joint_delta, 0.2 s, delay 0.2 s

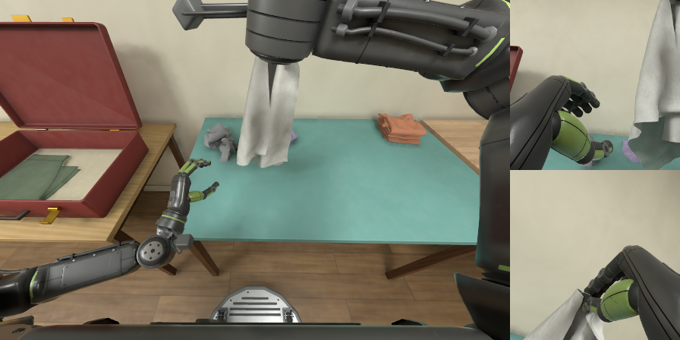R joints 118 21 -81 111 31 -99 83, 526 -31 1309, 78 -8 -62, 62 -6 78, 0, tips 13 35 125, 20 48 125, 5 50 127, -12 47 121, -28 49 109. L joints 23 61 -68 136 114 59 -38, 422 132 990, 76 -58 -30, -57 -36 -74, 51, tips 15 -14 125, 21 -80 125, 4 -80 125, -13 -80 122, -27 -82 109. Torso joints 401. Base. Head 0 48. Camera 101 2 1368, 67 0 -74, 0 -100 0

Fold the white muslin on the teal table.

R524442476454502418525500t503521492i500489495m500492496r500500500l500500500 L463387495509485619445501t500500500r500500500l500500500 E501500
